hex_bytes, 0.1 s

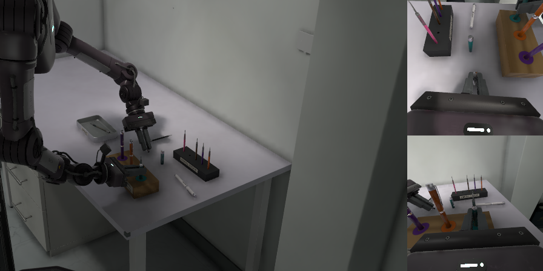R -145 923 1420, 82 21 53, 54 0 -84, 9. L -150 969 1646, 34 74 -58, -86 0 -51, 8. Base. Camera 998, 3 48 87, 100 -6 0

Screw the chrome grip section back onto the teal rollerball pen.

800800800800800800FFB86280579A800800800FFF800800800
